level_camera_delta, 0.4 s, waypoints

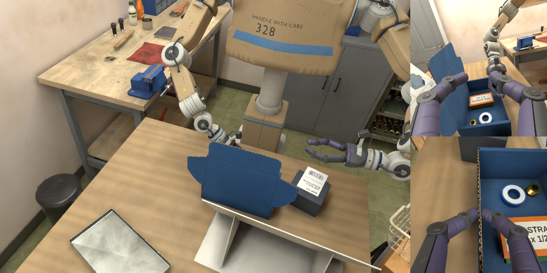R 190 829 740, 71 63 -30, -39 0 -92, 0, tips 0 -6 145, 0 7 146. L 342 609 627, -93 7 35, 36 16 92, 29, tips 0 23 146, 0 -23 146. Base. Camera 887, 3 68 73, 100 -4 0

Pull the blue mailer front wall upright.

R515499549500500500500t500514492i500478488 L500500500500500500501t500499500i500500500 B500500500
